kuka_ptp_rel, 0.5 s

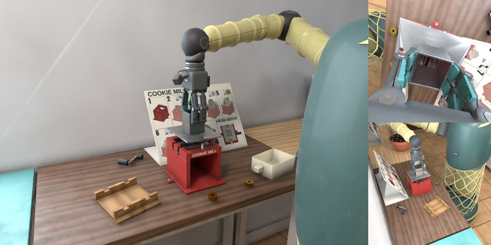R joints 121 49 70 128 109 81 15, 553 -139 222, 0 2 -100, 86 -52 -1, 56. Torso joints 583. Base. Camera 116 598 469, 52 -80 -30, -84 -54 -1

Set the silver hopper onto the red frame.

PTP_REL {A1 -0.43, A2 -0.53, A3 -0.65, A4 0.29, A5 -1.25, A6 -0.46, A7 0.69}
GRIP(45.8)
